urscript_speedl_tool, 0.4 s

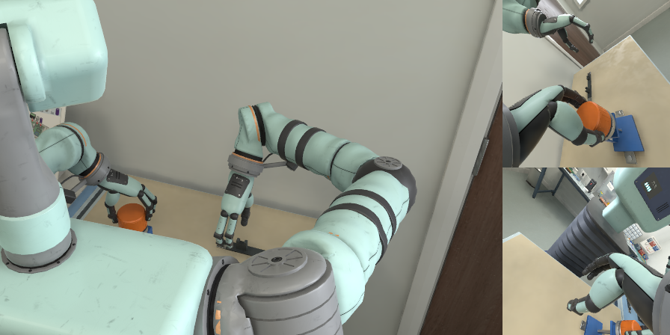R -20 746 728, -2 100 0, -47 -1 -88, 50, tips 12 8 105, 18 70 105, 3 70 106. L -229 776 797, 0 100 0, -98 0 -18, 49, tips 13 -9 105, 17 -70 105, 4 -71 105. Base. Camera 931, 1 63 78, 100 -1 0

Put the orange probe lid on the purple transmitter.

speedl(in_tool([0.000, -0.001, -0.001, 0.00, 0.00, 0.00]), a=5) # right
rq_move(96) # right
set_thumb([0.000, 0.000, 0.000]) # right
set_index([0.000, 0.000, 0.000]) # right
set_middle([0.000, 0.000, 0.000]) # right
speedl(in_tool([-0.001, 0.004, 0.001, -0.02, 0.00, 2.02]), a=5) # left
rq_move(147) # left
set_thumb([0.000, 0.000, 0.000]) # left
set_index([0.000, 0.000, 0.000]) # left
set_middle([0.000, 0.000, 0.000]) # left
set_base([0.000, 0.000, 0.000])
